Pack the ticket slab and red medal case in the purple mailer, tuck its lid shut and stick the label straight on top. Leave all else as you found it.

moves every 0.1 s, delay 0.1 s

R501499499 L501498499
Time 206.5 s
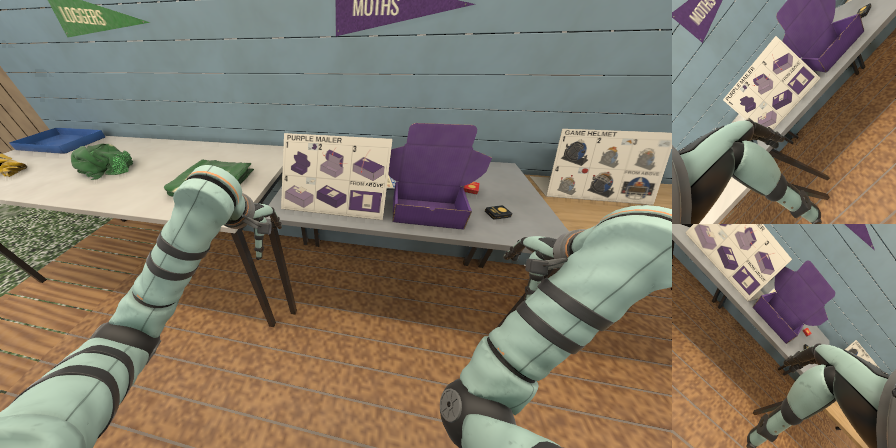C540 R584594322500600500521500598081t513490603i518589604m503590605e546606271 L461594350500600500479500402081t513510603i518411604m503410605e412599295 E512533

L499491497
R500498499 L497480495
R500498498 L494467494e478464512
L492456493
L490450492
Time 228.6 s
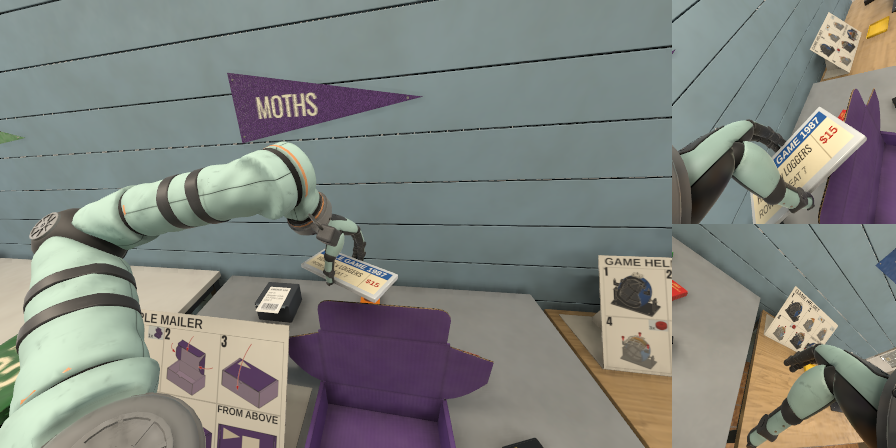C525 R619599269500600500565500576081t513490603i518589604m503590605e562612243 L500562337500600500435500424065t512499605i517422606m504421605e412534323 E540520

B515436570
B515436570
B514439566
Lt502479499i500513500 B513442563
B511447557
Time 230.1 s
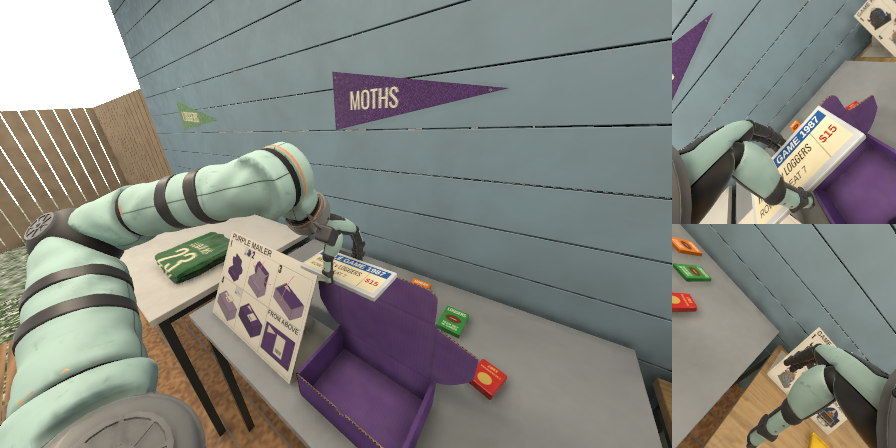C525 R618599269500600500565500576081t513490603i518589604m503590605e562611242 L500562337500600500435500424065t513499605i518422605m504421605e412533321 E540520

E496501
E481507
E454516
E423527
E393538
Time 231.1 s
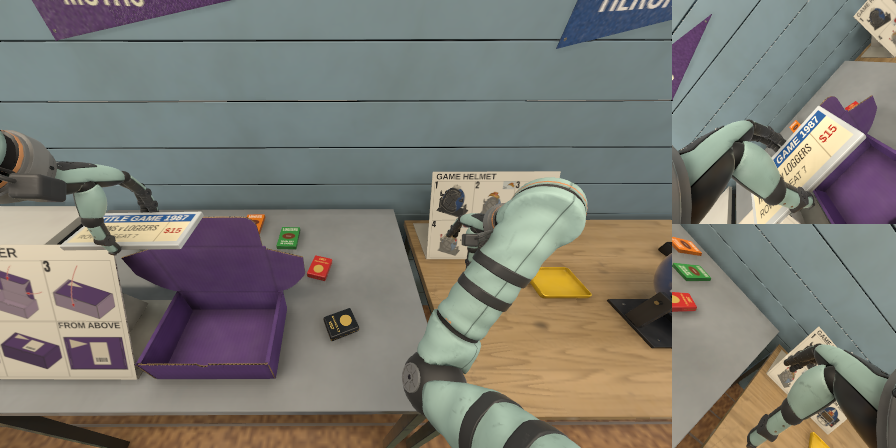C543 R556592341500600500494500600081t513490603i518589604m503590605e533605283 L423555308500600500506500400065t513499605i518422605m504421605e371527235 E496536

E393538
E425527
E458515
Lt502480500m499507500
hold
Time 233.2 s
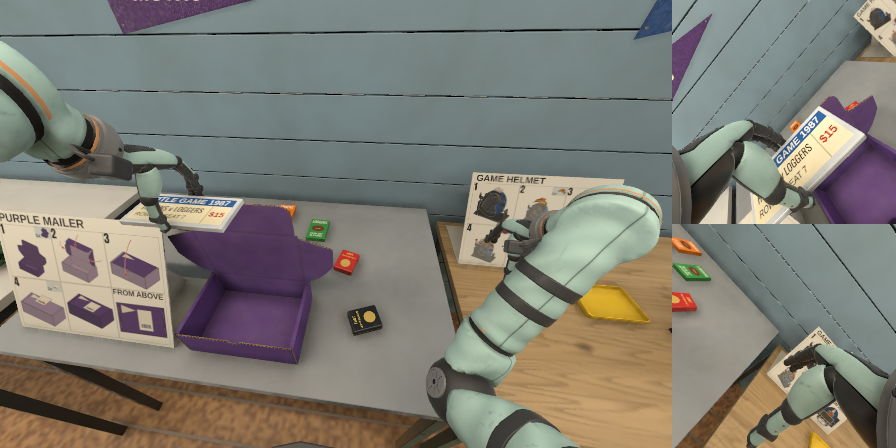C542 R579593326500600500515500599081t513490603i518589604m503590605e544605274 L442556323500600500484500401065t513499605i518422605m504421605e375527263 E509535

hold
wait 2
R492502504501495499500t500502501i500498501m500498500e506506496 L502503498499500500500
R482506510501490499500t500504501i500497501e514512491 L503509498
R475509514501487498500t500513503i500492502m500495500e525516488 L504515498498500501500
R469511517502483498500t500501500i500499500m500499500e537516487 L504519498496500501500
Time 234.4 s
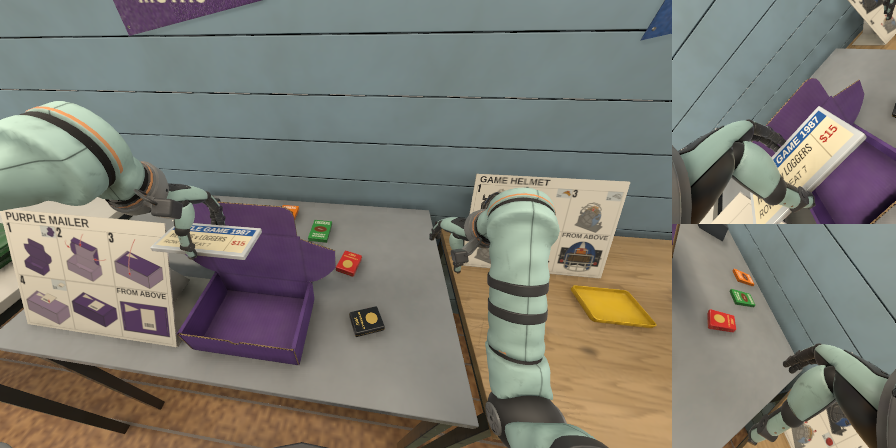C542 R557602340507600504475498597081t513492604i518586605m503587605e569612268 L446572322499600491485491402065t513499605i518422605m504421605e376532269 E509535

R466513518502480499500e513488510 L505527498497499501500
R466513519502480499500 L504527499498500500500
R465513519502481499500 L503527499
R464512519502481499500e497485515 L503526499501500500500
R465511519503481498500e496482517 L502526499503500500500
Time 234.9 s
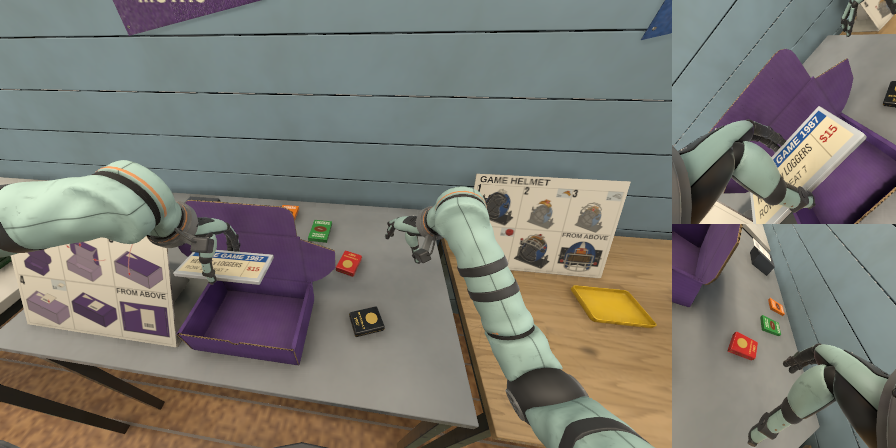C542 R537610351509599509442498582081t513492604i518587605m503587605e574606273 L448588322498599486485486402065t513499605i518422605m504421605e377539274 E509535

R466512519503481498500e491481518 L502527500504500499500
R465512519502481498500e489478520 L501527500505500499500
R465513519502481498500e489473521 L501526499505500500500
R466516518503482499500e486471521 L501526499505500500500t499480500
R475525515503486499500 L501523500505500499500
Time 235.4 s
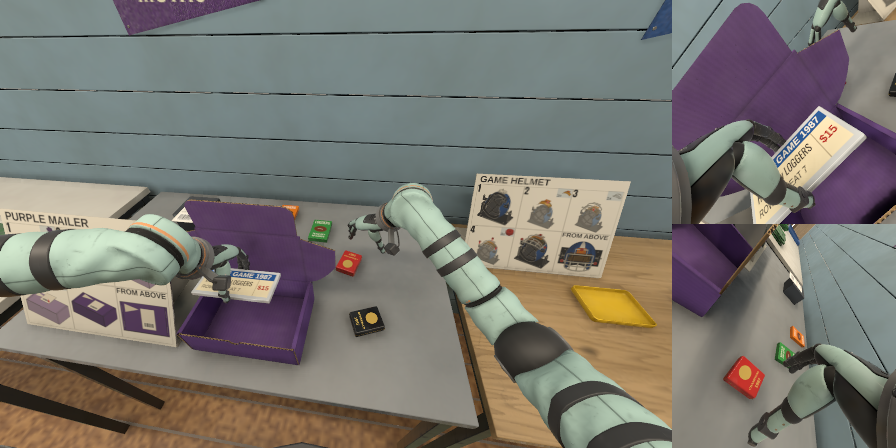C542 R517618362510598515417500556081t513492604i518587605m503587605e569593284 L448604322499600493485492401065t513499605i518422605m504421605e376547276 E509535

R484534510502490499500 L501520500504500499500
R491533504 L501515499504500500500
R497526500501498501500 L501509499503500500500
R500515498 L501504499t502480500
hold
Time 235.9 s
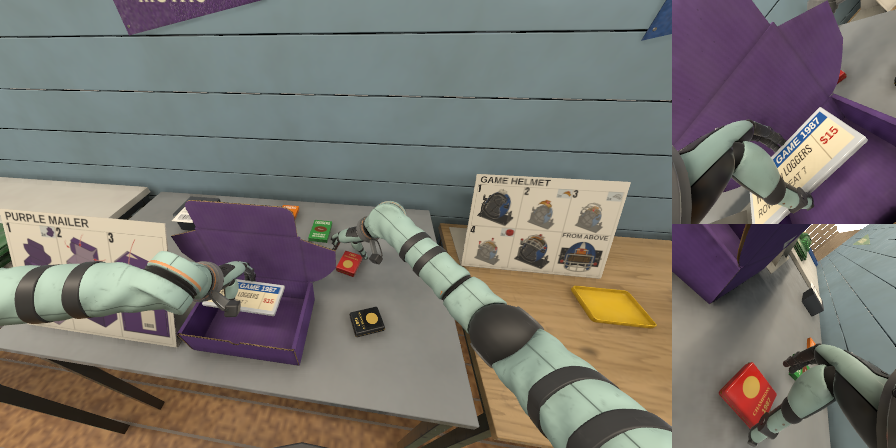C542 R509635368509598518409500542081t513492604i518587605m503587605e560590287 L449615323500600500485500401065t512499605i518422605m504421605e376555276 E509535

hold
hold
hold
hold
R502497498
R502496497
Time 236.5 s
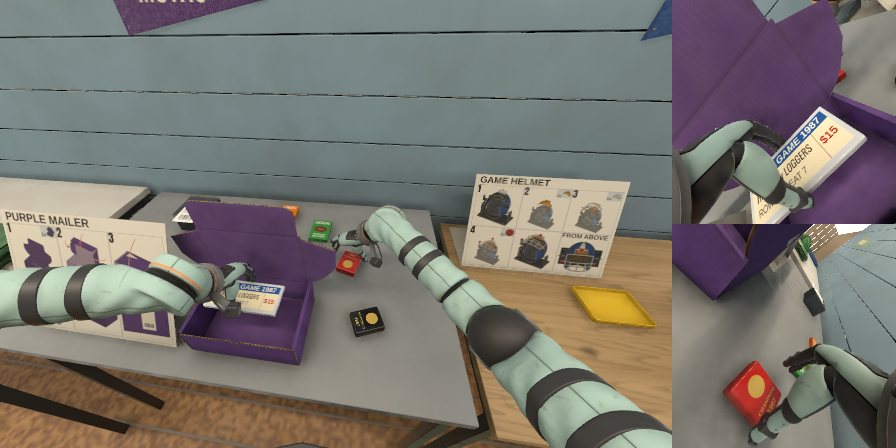C542 R509636368508598519409500541081t513492604i518587605m503587605e560591287 L449616323500600500485500401065t512499605i518422605m504421605e376555276 E509535

hold
hold
Lt502480500
R500499499
R500504499 L501508499
R501510500500501499500 L501521499
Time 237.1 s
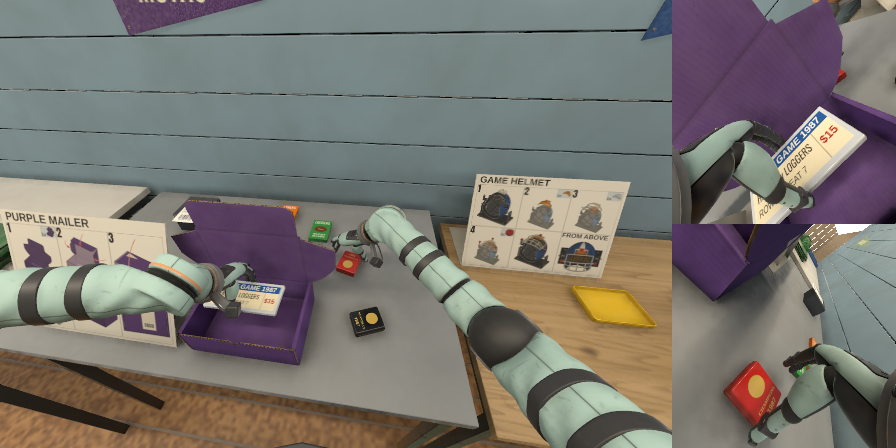C542 R509636368508598519409500541081t513492604i518587605m503587605e560591287 L449616323500600500485500401065t513499605i518422605m504421605e376555276 E509535

R501514500 L501531500
R500514499t500502500i500498500m500498500 L500538500
R501514498t500507500i500493500m500493500 L500539499
R501512498t500512500i500488500m500488500 L501536499
R501507498t500512500i500488500m500488500 L501528499
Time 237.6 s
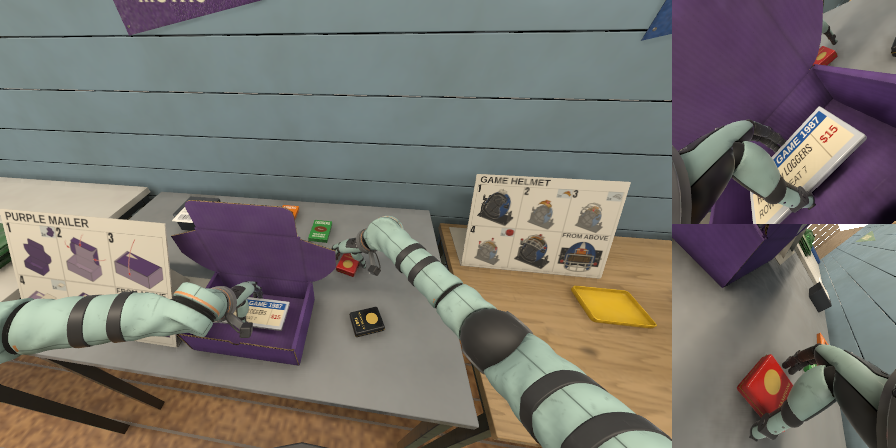C542 R509644368509598519409501542072t513497605i518581605m503582605e557591286 L449636324500600500485500401065t513499605i518422605m504421605e378568276 E509535

Rt500511500i500489500m500488500 L501518499
Rt500505500i500497500m500498500 L501512499
Rt500512500i500493500m500498500 L501509499t501483500i499512501m500505500
Rt501520498i500489499m500496499 L501505499t500493500i500505500m500502500
Rt501521498i500487499m500494499 Lt500501500i500499500m500499500
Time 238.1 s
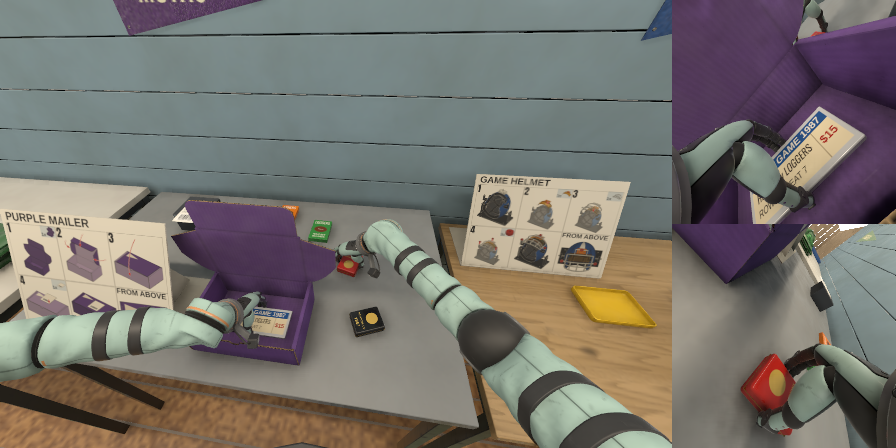C542 R509646368509598519409501542054t513506605i518572605m503573605e556592286 L449646324500600500485500401065t513499605i518422605m504421605e379576275 E509535

Ri499486499m500492499 Lt500501500m500499500
L500498499t500501500i500498500m500498500
Rt501520498 Lt500501500i500498500m500498500
Lt500504500i500496500m500495500
Lt500507499i500494500m500493500
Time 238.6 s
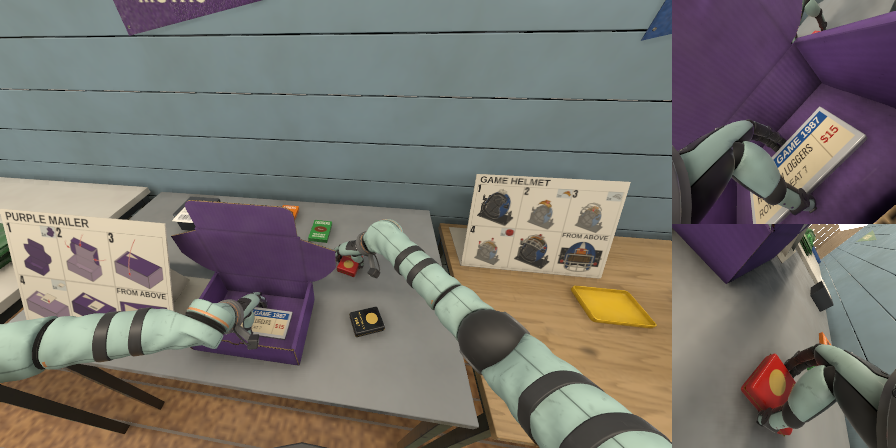C542 R509646368509598519409501542053t513507605i517572605m503573605e556592286 L449646324500600500485500401071t513502605i518419605m504419605e379577275 E509535

Lt500505499
Li500498500
hold
Lt500501500
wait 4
R500488498 L501488499501500500500t500502499i500498499m500498500e499492503
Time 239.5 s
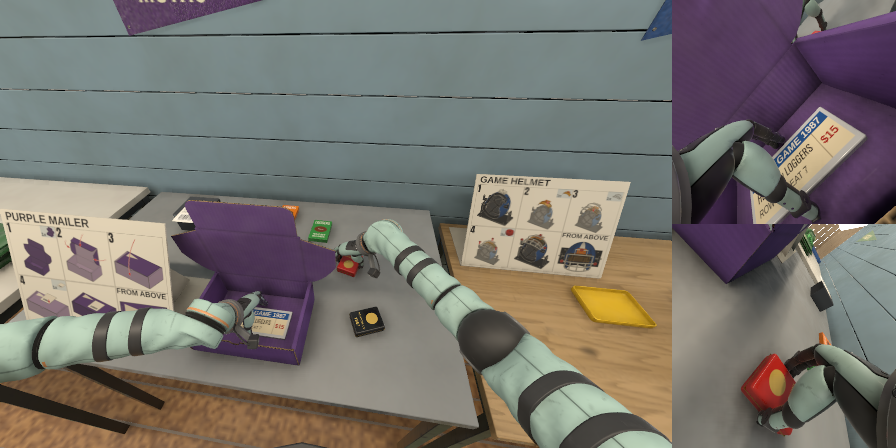C542 R509646368509598519409501542053t513507605i517572605m503573605e556592286 L449646324500600500485500401081t513509604i518413605m504412605e379577275 E509535

R502477498 L501478500503500499500e497487502
R512472495 L502482503509500498500e497495497
R523471491 L503491506513500498500t500501500
R532469488500501501500 L504495508512500499500
R539468485500503501500 L504496511510500499500
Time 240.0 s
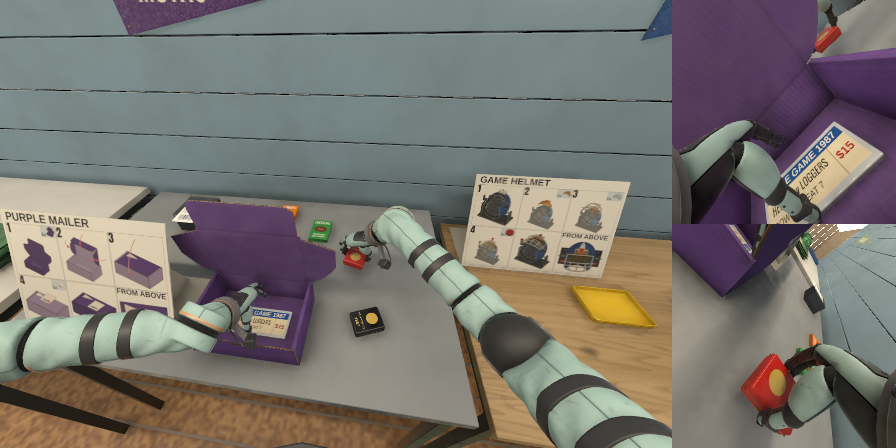C542 R516634366509598519409501543053t513507605i517572605m503573605e565593285 L449640327502599514485514402081t513511603i518415605m504411605e378575274 E509535

R541471480500508500500 L504498515506500499500
R540477475499513500500 L504498519
R536483473499517500500 L504498520m500499500
R532488474499518500500 L503498520
R531490474499518501500 L503498520m499498500
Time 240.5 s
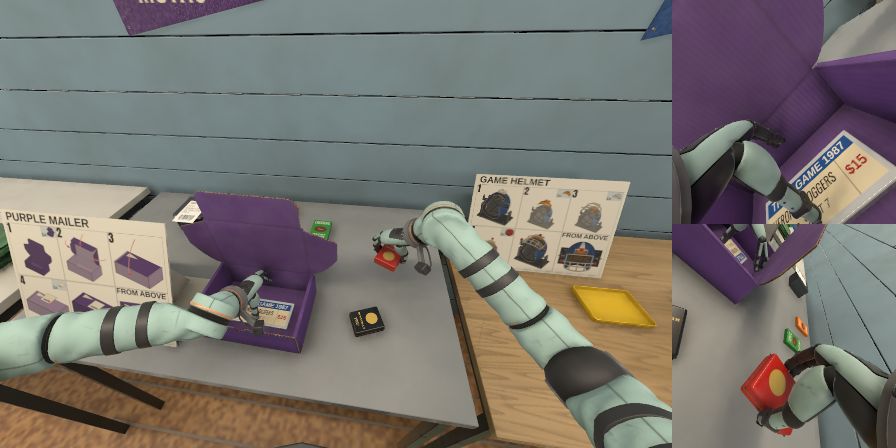C542 R536621353513598517421500562053t513507605i517572605m503572605e586598276 L451639337503598521486521403081t513511603i518415605m504411605e380578276 E509535

R531490473500519500500 L503498520
R531490473500519500500 L504498519
R530490473499519500500 L504498520
R530490473499519500500 L504498520e509499513
R531490474499519500500 L503498519
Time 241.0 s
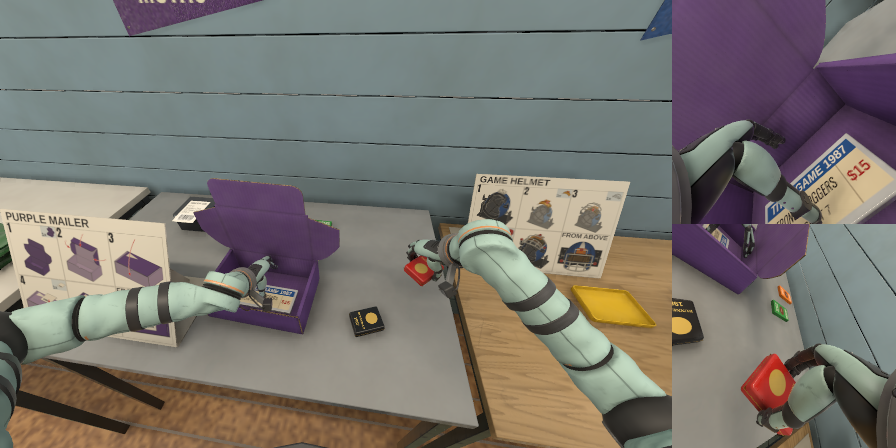C542 R553617339518598512448499585053t513507605i517572605m503572605e600601263 L453639349504598521486521403081t513511603i518415605m503411605e385579281 E509535

R531490474499519500500 L503498520m501498500
R531490474500519500500 L503498520
R530490474500519500500 L503498520
R529490474499518500500 L503498519m500499500
R524491479499515500500t500521497i500487499 L503498520
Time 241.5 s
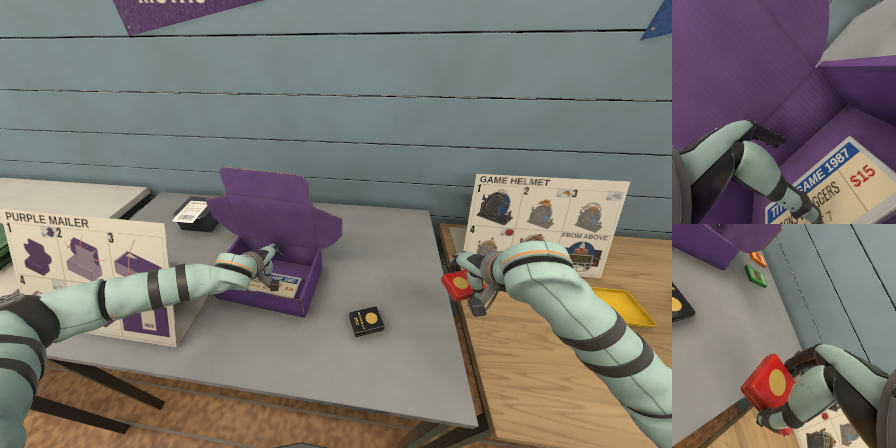C542 R569612324520598505481499598053t513507605i517572605m503572605e610601252 L454639360503598521486521403081t513511603i518415605m504410606e389579288 E509535

R518494485499511500500e506499490 L503498520
R510496491499506499500e502501495 L503498520
R503497497500502499500e501500500 L503498520
L503498520m500499499
L504498517500500499500
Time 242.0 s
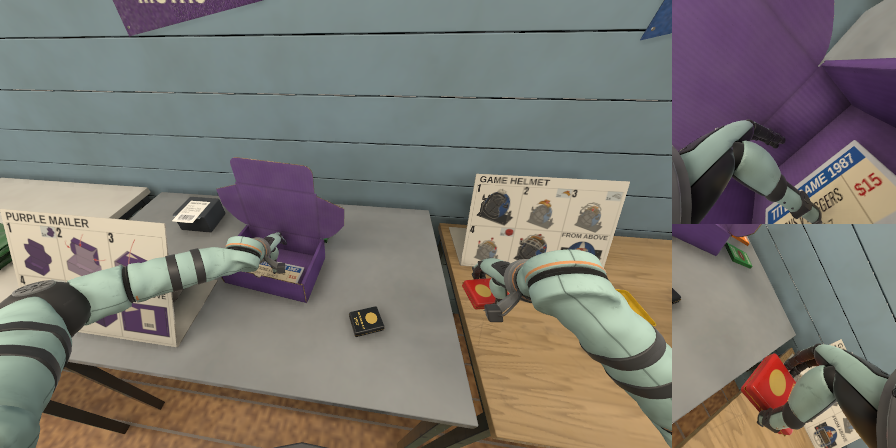C542 R576610319520598502494499600053t512507604i518572605m503573605e614600247 L456639372503598521486521403081t513511603i518415605m504410606e395580293 E509535

L506495505496500497500m500499499
L510492493492500495500
L516491486490500492500
L522491484488500489500m500501500e504490507
L529494486490500487500
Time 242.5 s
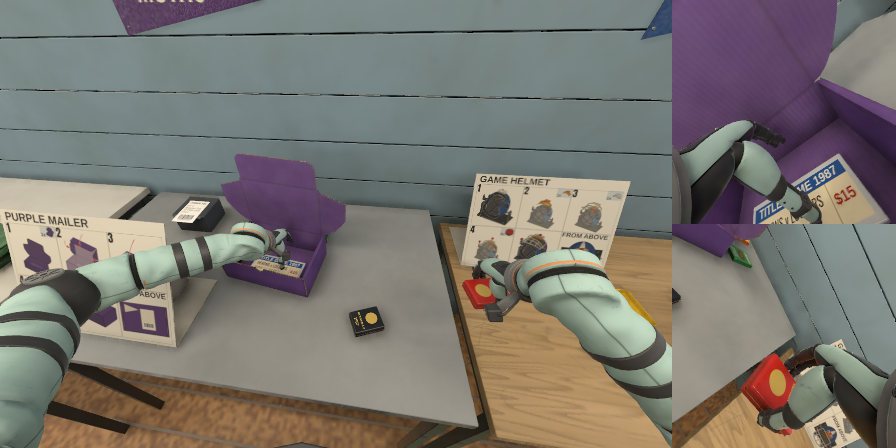C542 R576610319521598502494499600053t512507604i518572605m503573605e614600247 L463637371513599508487510401081t513511603i518415605m503410605e398577297 E509535

R500499499 L535496489493499486500
L532499492495499488500
L524499494496499491500
L513498496498500495500
L504498497
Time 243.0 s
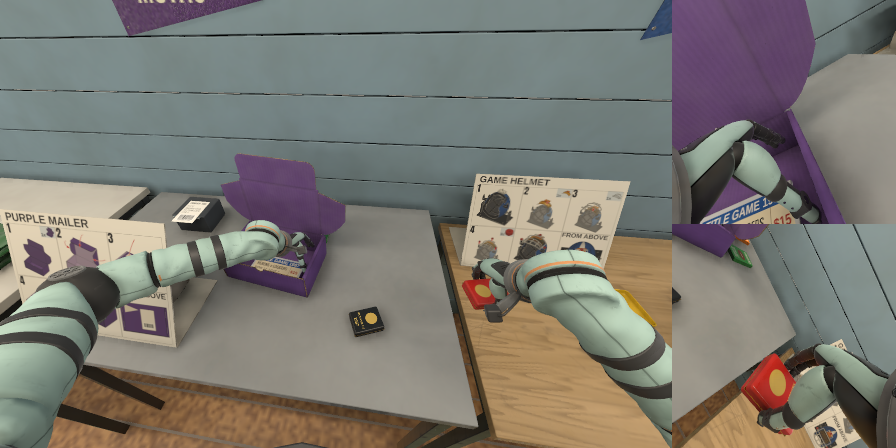C542 R576610319520598502494500600053t512507604i518572605m503573605e614600246 L479636366533594497490500401081t513511603i518415605m503410605e403579299 E509535

L500498498500500499500
hold
L500499499
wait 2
R499499500 L499499499
hold
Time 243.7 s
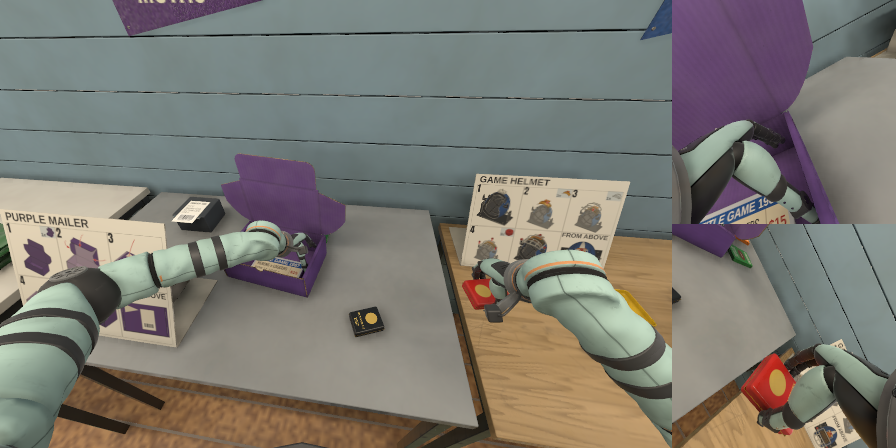C542 R576610319520598502494500600053t512507604i518572605m503573605e614600246 L479636366534594497489500401081t513511603i518415605m503410605e403580299 E509535

hold
hold
L505498498
L511498498
L513498498
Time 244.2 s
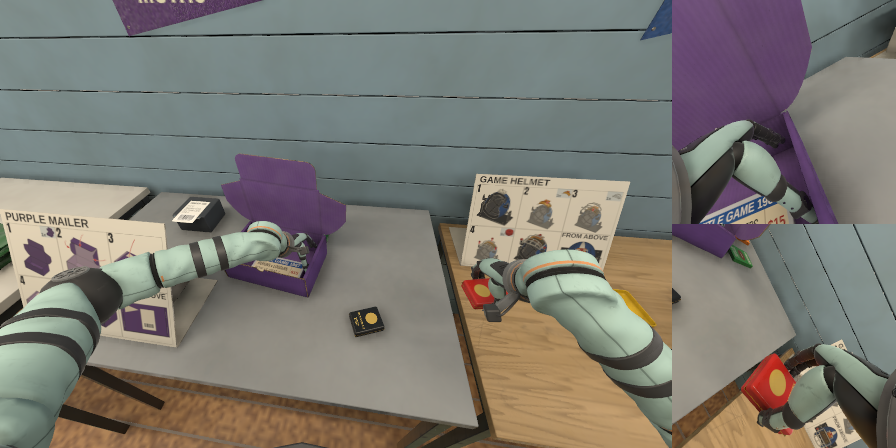C542 R575610319520598502494500600053t512507604i518572605m503573605e614600247 L481636366535594497489500401081t512511603i518415605m503410605e404580299 E509535

L513498498500500501500
Rt502520498 L514498498
L516498498
L519498499
L521499499
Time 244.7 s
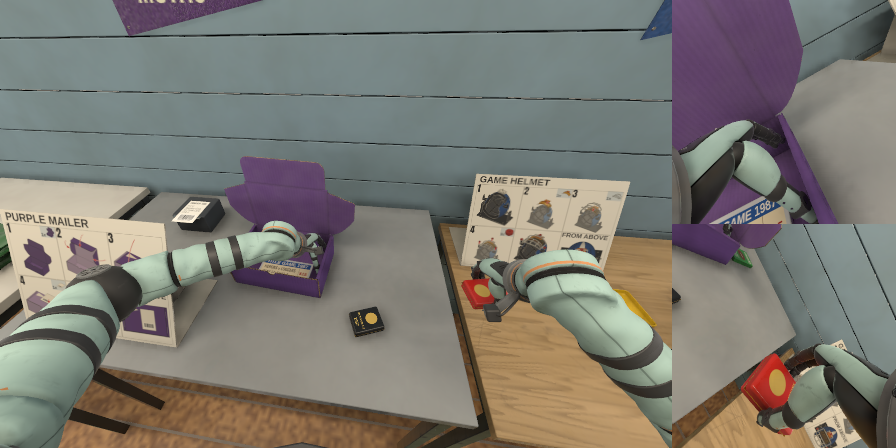C542 R575610319520598502494500600053t513507605i518572605m503573605e613600247 L489636365534594496489500401081t512511603i518415605m503410605e409582302 E509535

L521499498
L521498499
L521498499t502500500i500496498
L521498499i500495498e518500506
L521498498
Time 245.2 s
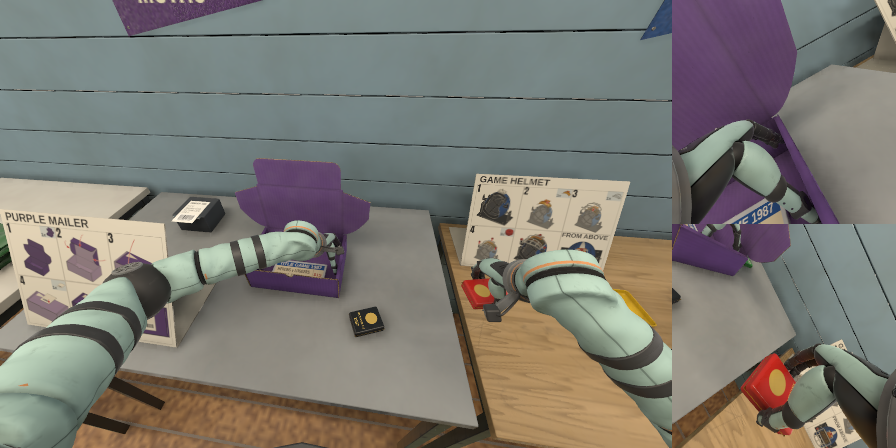C542 R575610319520598502494500600053t513507605i518572605m503573605e613600247 L501636365533594496489500401081t513511603i518414605m503410605e419584305 E509535

L522498498i500494498
L523499497t501500500
L523499496i501495498
L524498495
L525498495i501500500
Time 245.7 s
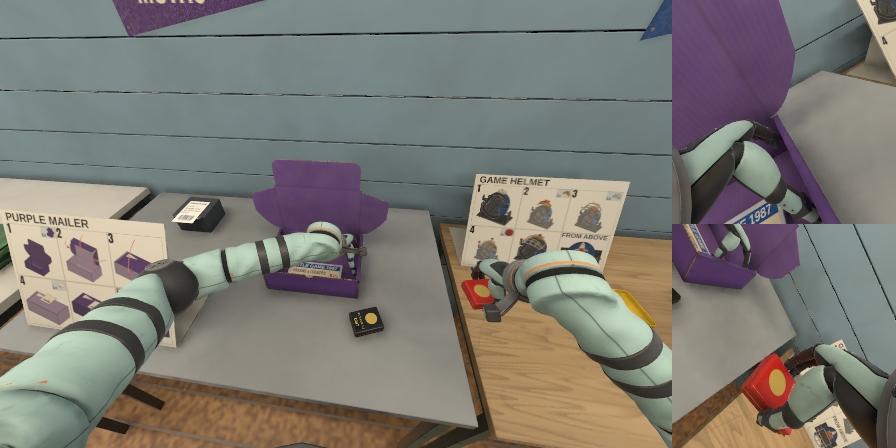C542 R575610319520598502494500600053t513507605i518572605m503573605e613600247 L513636364533594496489500401081t513511603i518409604m503410605e429585307 E509535

L525498495
L524498495
L524499495t500499500i500499500
L525499495i499500500e524498502
L525498495i500501500
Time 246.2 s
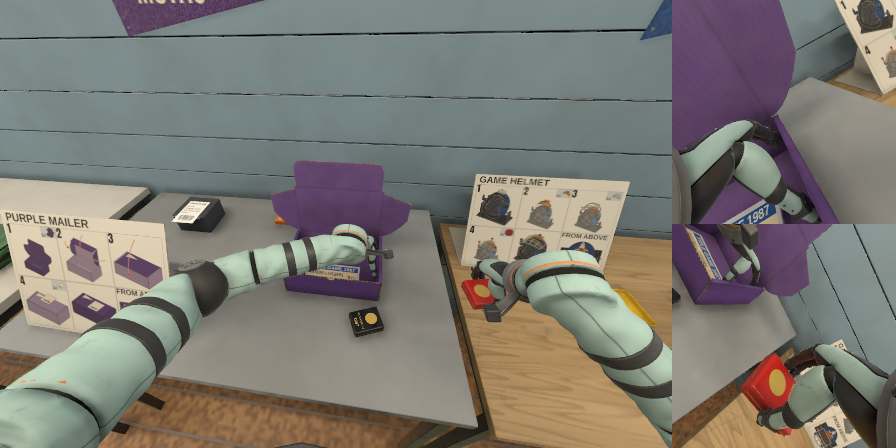C542 R575610319520598502494500600053t513507605i518572605m503573605e613600247 L527636362533594496489500401081t513510603i518410604m503410605e441587308 E509535

L525498495
L524498495
L524498495
L524498495
L524498495t501499499
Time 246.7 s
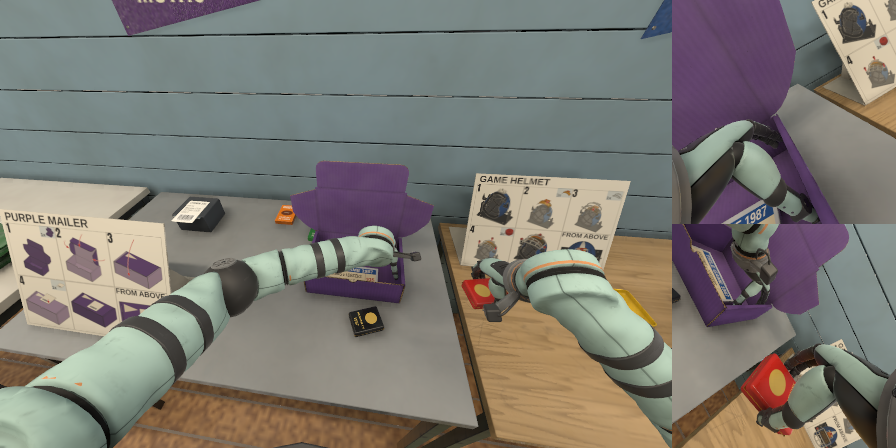C542 R575610319520598502494499600053t513507605i518572605m503573605e613600247 L541636360533594496489500401081t513510603i518411604m503410605e455586307 E509535

L524498495
L524498495t502497500
L523498495t501497501
L519497495t501496501
L504490495t501497501
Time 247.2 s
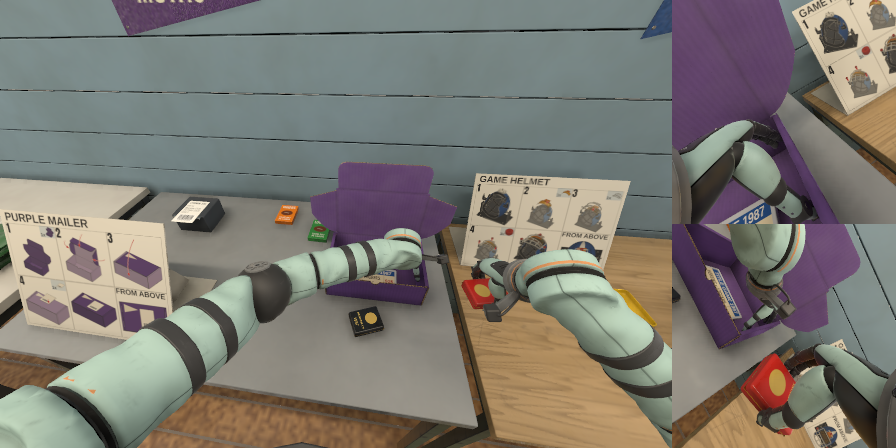C542 R575610319520598502494500600053t513507605i518572605m503573605e613600247 L555636357533594496489500401081t513507603i518411604m503410605e469584304 E509535

Rt500521497 L487483495e480497509
L474477494500500499500t500503501e467497513
R498497499 L469474494500500499500t499504500e462498512
L467472495500499498500t499504499
L467473496499499498500t499503499
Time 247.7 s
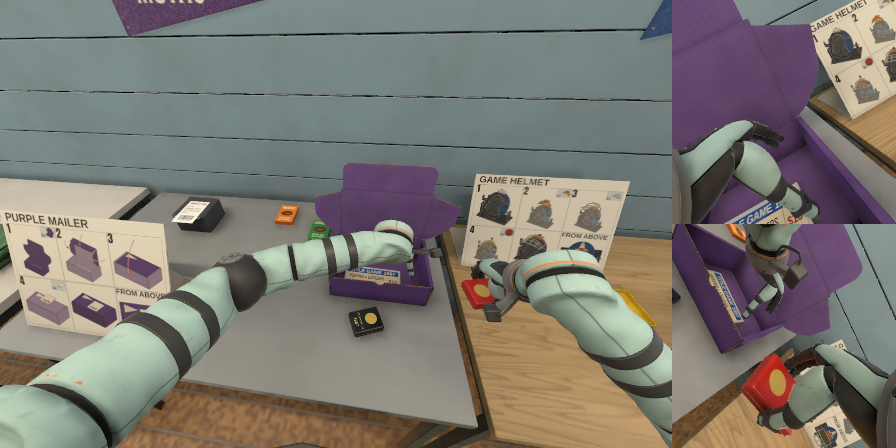C542 R575610319520598502494500600053t512507604i518572605m503573605e613600247 L546626355535594497490501401081t513508604i518411604m503410605e459582308 E509535

L473478497499499499500
L480484497499499499500t500501500
L488491498
hold
hold
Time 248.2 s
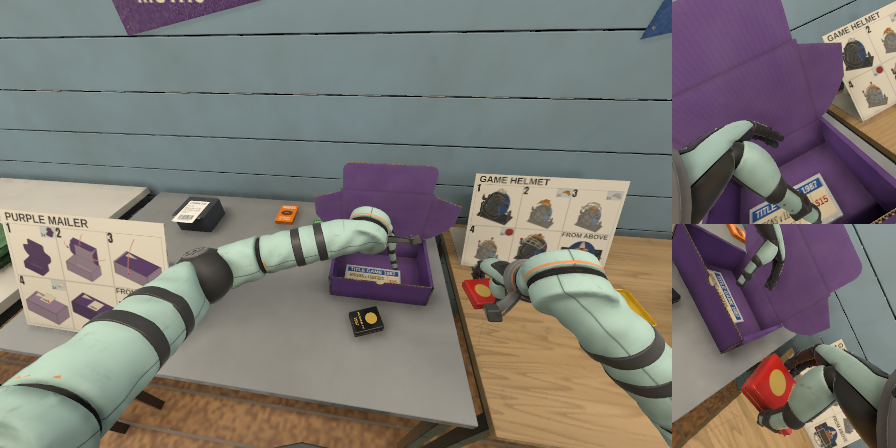C542 R575610319520598502494499600053t512507604i518572605m503573605e613600247 L535617354537593497492500400081t513511603i518411604m503410605e445581310 E509535

hold
L499498499
hold
L498498499
L498497499
L498497499
hold
